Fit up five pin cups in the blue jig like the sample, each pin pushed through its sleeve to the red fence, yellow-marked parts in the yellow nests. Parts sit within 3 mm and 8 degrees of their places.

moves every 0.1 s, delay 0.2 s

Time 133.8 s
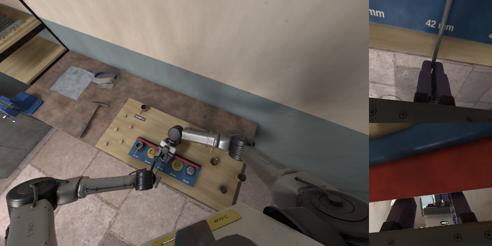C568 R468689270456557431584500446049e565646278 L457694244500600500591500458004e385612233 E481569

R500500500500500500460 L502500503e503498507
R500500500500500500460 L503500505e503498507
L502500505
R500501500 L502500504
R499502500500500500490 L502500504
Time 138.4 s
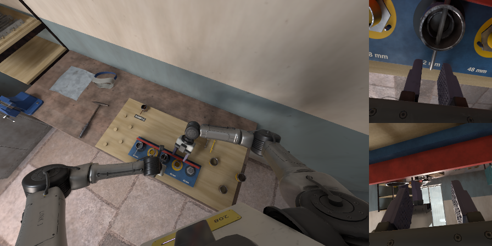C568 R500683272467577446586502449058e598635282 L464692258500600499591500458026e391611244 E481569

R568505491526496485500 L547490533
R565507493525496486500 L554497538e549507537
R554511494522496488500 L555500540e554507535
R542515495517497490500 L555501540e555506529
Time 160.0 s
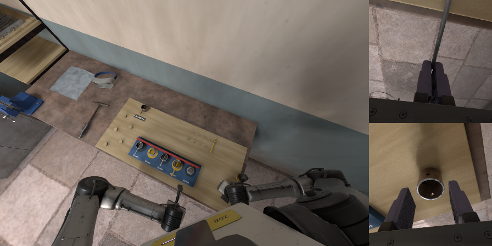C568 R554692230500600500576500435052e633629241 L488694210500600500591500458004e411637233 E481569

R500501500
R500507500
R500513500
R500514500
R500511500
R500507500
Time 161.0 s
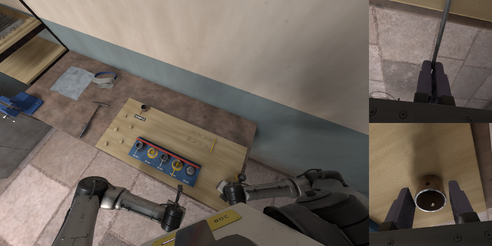C568 R554698230500600500576500435052e632631241 L488694210500600500591500458004e411637233 E481569

R500500500500500500460
R500500500500500500460
hold
R500500500500500500460
R500500500500500500490
R500500500500500500490
R500500500500500500490
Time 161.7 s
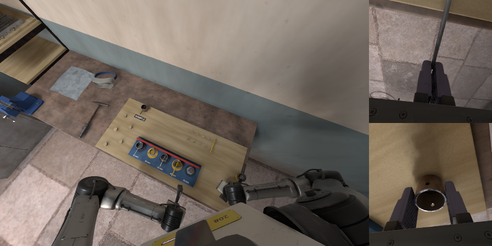C568 R554698230500600500576500435042e632631241 L488694210500600500591500458004e411637233 E481569

R500495500
R500486500e502497505
R495474503500499500500
R486464508500497500500
R472465515500494500500
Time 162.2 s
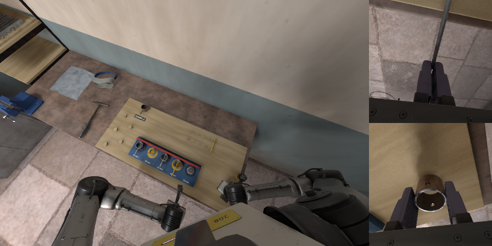C568 R553693231500600500577500436042e632630242 L488694210500600500591500458004e410637233 E481569

R457475523500492500500
R446486529500491500500e448537521
R443491531500491500500e441534525
R444495531500492500500e441528525
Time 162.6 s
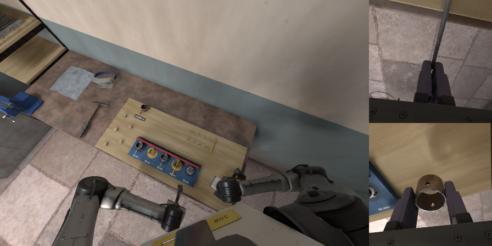C568 R537682239500600500583500444042e618641247 L488694210500600500591500458004e411637233 E481569

R446498530500492500500e443521523
R453504526500493500500e452514520
R464513519500494501500e466507514
R478519512500496501500
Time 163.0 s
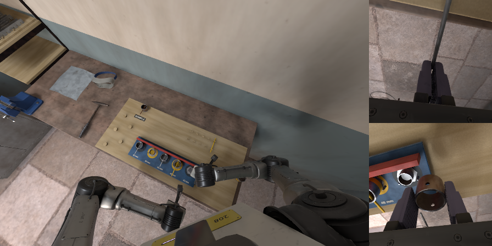C568 R515681252500600500589500454042e595650257 L488694210500600500591500458004e411637233 E481569

R490518505500497500500
R497513502
R500506500
hold
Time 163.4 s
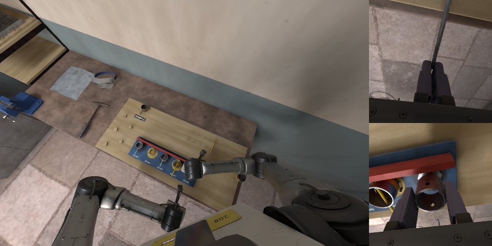C568 R509688255500600500591500458042e590651259 L488694210500600500591500458004e411637233 E481569

hold
hold
R500501500
R500503500
R500505500
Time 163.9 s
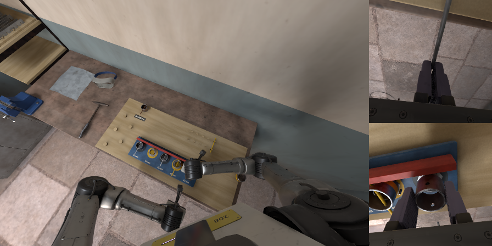C568 R509688255500600500591500458042e590651259 L488694210500600500591500458004e411637233 E481569

R500506500
R500506500
R501506500
R500506500
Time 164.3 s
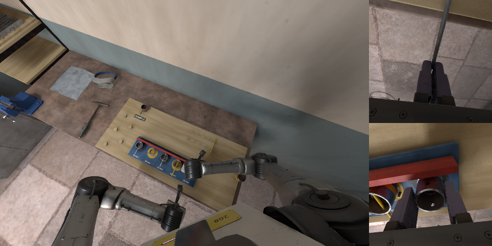C568 R509691255500600500591500458042e590651258 L488694210500600500591500458004e411637233 E481569

R500506500
R500505500
R500504500
hold
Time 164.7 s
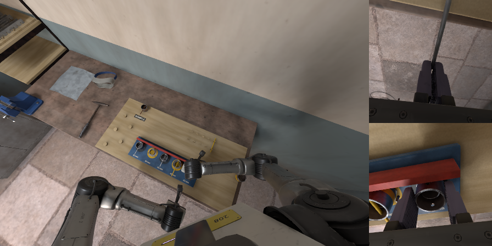C568 R509693255500600500591500458042e591651258 L488694210500600500591500458004e411637233 E481569

hold
R500500500500500500510
R500501500500500500507
hold
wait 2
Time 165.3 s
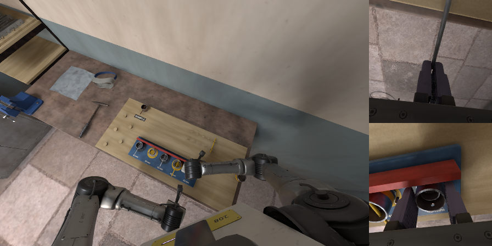C568 R509694255500600500591500458042e591651257 L488694210500600500591500458004e411637233 E481569

hold
hold
R500499499496500502500 L502500505
R499497498489500505500 L506500512
R499496498482500509500 L509500519
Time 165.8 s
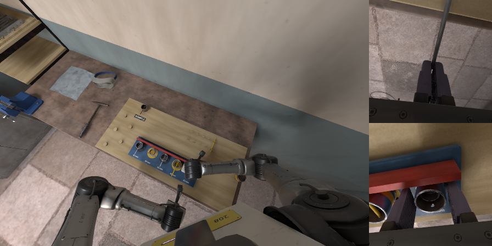C568 R509694255500600499591500458049e591651257 L488694210500600500591500458004e411637233 E481569

R499495498476501512500e516493505 L511500524
R499494497472501513500 L512499526
R498494497470500514500 L511499525
R498495497470500514500 L509500520
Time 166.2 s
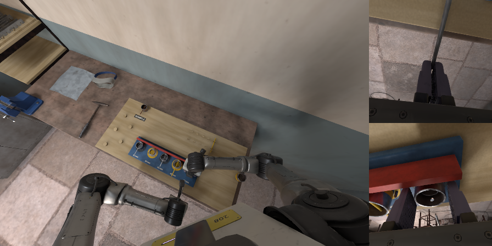C568 R508692253486595472591500458049e597649259 L492694218500600500591500458004e414636238 E481569

R499495497471500513500 L506500515
R499496497475500512500 L504500509e504497507
R499497498479500510500 Le503497505
R499498499486501506500
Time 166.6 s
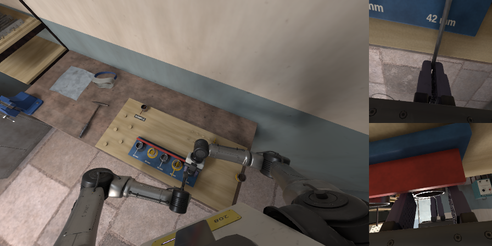C568 R508690253470571436591500458049e599648259 L496694226500600500591500458004e416635242 E481569

hold
R499499500499500501500
hold
R500500500500500500460
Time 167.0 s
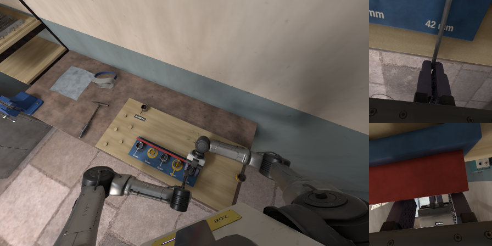C568 R508690252465557426590500457049e599648258 L496694227500600500591500458004e417634242 E481569

R501500500500500500460 L501500501
R501501499500500500460 L503500502
L504500503
R500500500500500500460 L503500503
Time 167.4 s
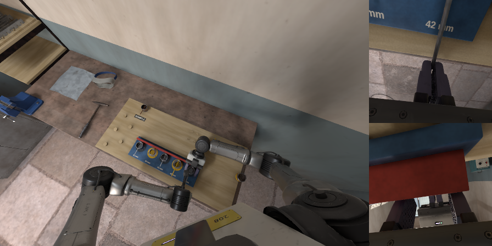C568 R508690252465557426590501457048e599648258 L496694227500600500591500458004e417634242 E481569

R500500500500500500490 L502500504
R500501500500500500490 L502500504
R500501500500500500490 L502499505
L502500504
